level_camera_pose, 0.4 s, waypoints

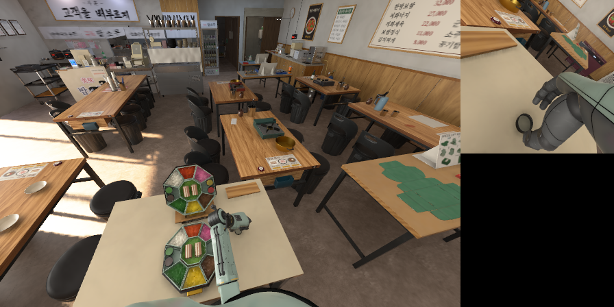R 47 901 411, 1 100 -1, 90 0 43, 58, tips 20 18 149, 31 95 150, 8 95 150, -14 49 80. Base. Head 38 40. Camera 1764, 0 64 77, 100 0 0
R512725353501600499590500543058t500500500i500500500m500500500r500500500 B500500500 E500500

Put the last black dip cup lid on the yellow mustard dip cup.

R512734353499600500590500543047t500507500i500493500m500493500
